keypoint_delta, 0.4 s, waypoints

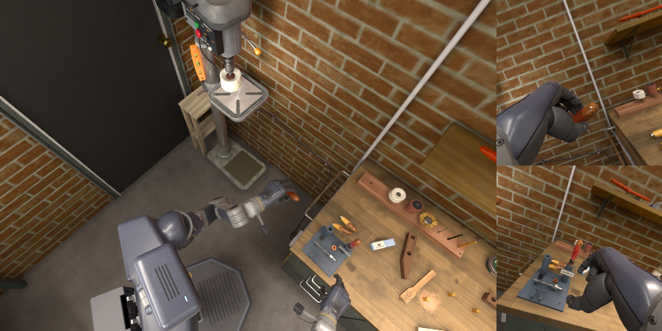R 277 1101 64, 10 85 52, 70 -43 57, 31, tips 15 14 125, 15 76 126, 6 44 75, -10 40 66, -22 39 60. L 155 1051 382, 70 67 24, -46 68 -57, 17, tips 14 -30 124, 20 -62 126, 3 -61 126, -14 -60 121, -28 -56 109. Base. Camera 1295, -1 90 43, 100 1 0

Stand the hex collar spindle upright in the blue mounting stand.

R537588537512481530489484516t500510499i501487498m500500499r500500500l501500501 L488526503536465473517489463t501467486i500519493m501510496r501504498l500499500 B500500500
